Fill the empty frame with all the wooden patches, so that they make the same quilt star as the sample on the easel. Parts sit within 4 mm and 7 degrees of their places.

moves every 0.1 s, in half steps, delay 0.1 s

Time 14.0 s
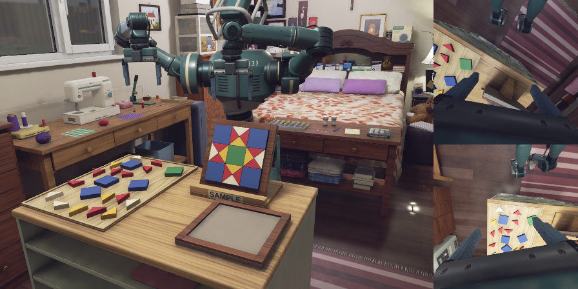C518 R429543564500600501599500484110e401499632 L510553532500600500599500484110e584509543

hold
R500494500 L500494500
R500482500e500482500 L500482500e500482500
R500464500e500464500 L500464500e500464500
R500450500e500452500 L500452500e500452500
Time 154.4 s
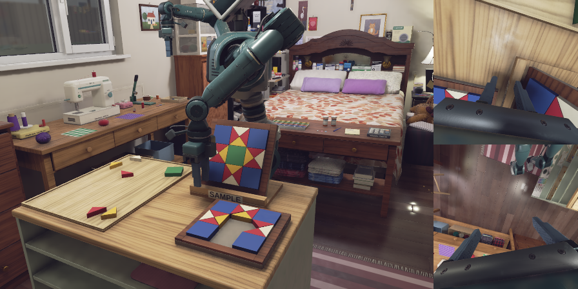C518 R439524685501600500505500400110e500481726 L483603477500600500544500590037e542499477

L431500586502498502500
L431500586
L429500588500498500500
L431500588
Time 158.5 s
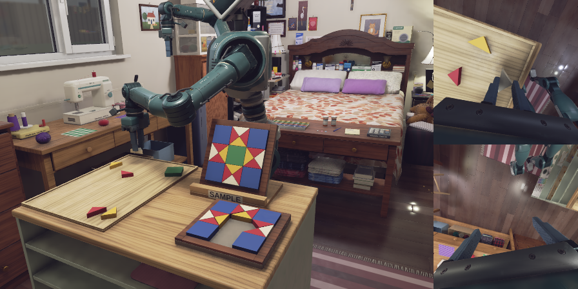C518 R439524685501600500505500400110e500480726 L423601550499600500540501592027e471551493

L555498402500502500500
L557502402
L557500402
L554500404
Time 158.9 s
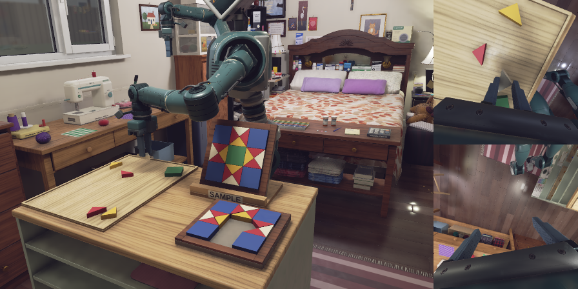C518 R439524685501600500505500400110e500480726 L434600530499600500541500591027e490544479

L554500404500502498500
L555500402
L555500402
L557500402
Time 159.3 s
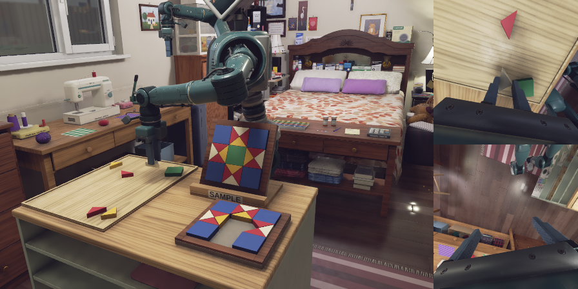C518 R439524684501600500505500400110e500480726 L446600510500600500542500591027e509532471

L554500404500502500500
L555500402
L555500402e563444508
L555500402
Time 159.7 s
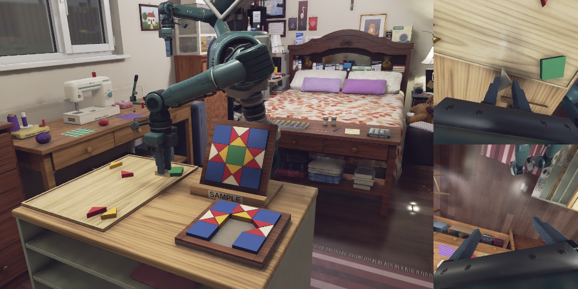C518 R439524685501600500505500400110e500480726 L457600489500600500543500590027e524517470

L555500400500502500500
L557500402
L557500402
L555500402
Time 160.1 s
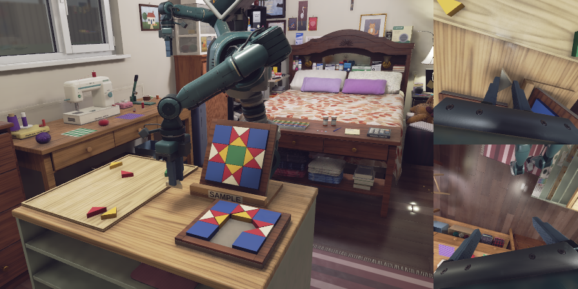C518 R439524684501600500505500400110e500481726 L469600468500600500544500590027e534508473

L555500402
L554500404500502500500
L555498402
L555500402498502500500e508512499
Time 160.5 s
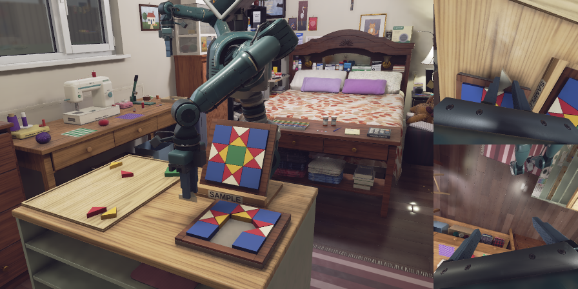C518 R439524684501600500505500400110e500481726 L479600451500600500544500590027e538505474

L554502404498502500500
L554504406
L551504411500502500500
L541510426
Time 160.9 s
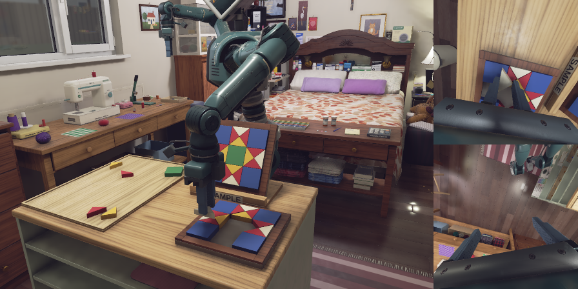C518 R439524684501600500505500400110e500480726 L492600428500600500545500589027e538508474

L532518440
L520522463498502500500
L511520480
L503514492
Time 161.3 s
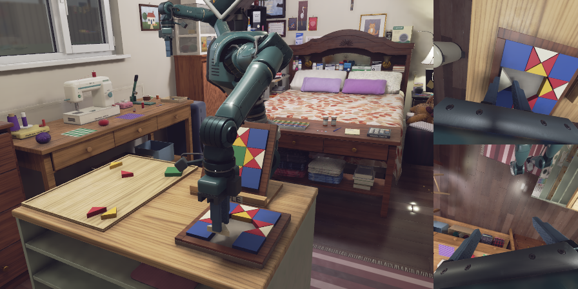C518 R439524684501600500505500400110e500480726 L498604415500600500546500589027e533513472

hold
L500500500
hold
hold
L500504500
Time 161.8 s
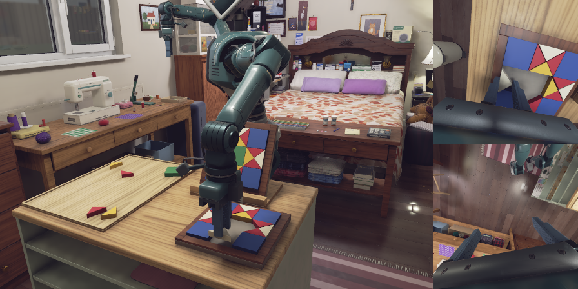C518 R439524685501600500505500400110e500480726 L499605414500600500546500589027e532514471

L502510502
L502518502
L500524500
L498520498
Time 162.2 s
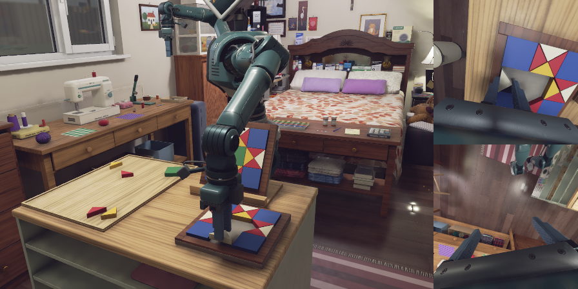C518 R439524685501600500505500400110e500480726 L499608414500600500546500589027e532515471

L498510498
L498502498
hold
L500502500
L500502500500500500510
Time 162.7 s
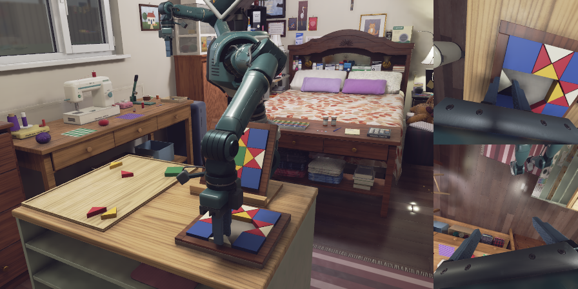C518 R439524685501600500505500400110e500480726 L499610414500600500546500589027e530517471

L500502500500500500507
L500500500
hold
hold
hold
